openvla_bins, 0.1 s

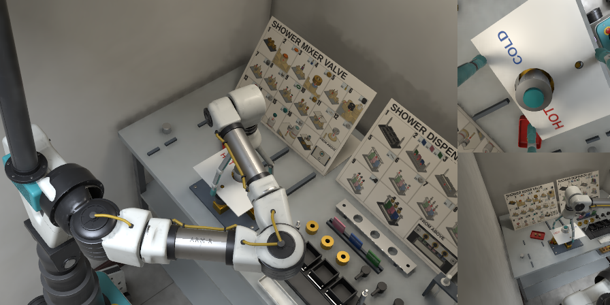R 38 58 1607, -2 60 80, -93 -30 20, 163, tips 0 -84 202, 89 50 196, -69 36 202. Camera 1417, 4 -61 -79

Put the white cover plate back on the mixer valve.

128 129 130 128 128 128 216 128 128 128 128 128 128 128 128 128
